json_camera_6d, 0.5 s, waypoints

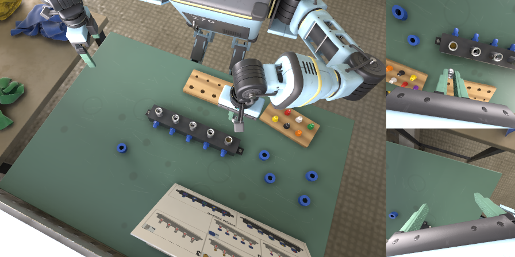R -328 -263 792, 1 37 93, -5 -93 37, 110. L 129 -34 731, 2 36 93, -91 -37 16, 14. Base. Camera 1628, -1 -37 -93
{"right": {"position": [-0.328, -0.263, 0.792], "rotation": [-0.999, 0.051, -0.004, -0.049, -0.928, 0.369], "gripper": 0.110}, "left": {"position": [0.129, -0.034, 0.731], "rotation": [-0.408, 0.854, -0.323, -0.913, -0.375, 0.161], "gripper": 0.014}, "base": [0.000, 0.000, 0.000]}

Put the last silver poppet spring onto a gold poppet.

{"right": {"position": [-0.328, -0.263, 0.792], "rotation": [-0.999, 0.051, -0.004, -0.049, -0.928, 0.368], "gripper": 0.110}, "left": {"position": [0.112, 0.022, 0.721], "rotation": [-0.408, 0.851, -0.330, -0.913, -0.374, 0.164], "gripper": 0.009}, "base": [0.000, 0.000, 0.000]}
